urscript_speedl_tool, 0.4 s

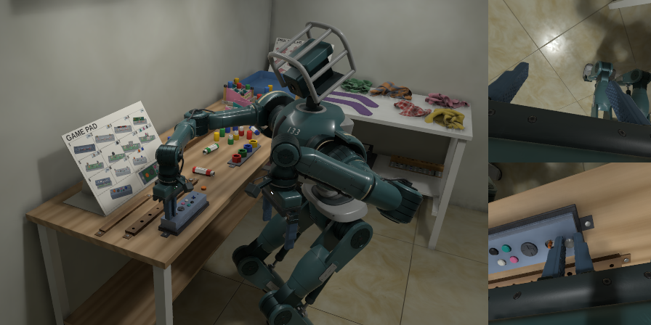R -199 775 1174, 0 100 1, -45 1 -89, 13. L 107 601 864, 0 100 0, -37 0 93, 110. Base. Camera 838, 2 44 90, 100 -5 0

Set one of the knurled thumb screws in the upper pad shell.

speedl(in_tool([0.000, 0.002, -0.002, 0.00, 0.02, 1.93]), a=5) # right
rq_move(255) # right
speedl(in_tool([0.000, 0.000, 0.000, 0.00, 0.00, 0.00]), a=5) # left
rq_move(0) # left
set_base([0.000, 0.000, 0.000])
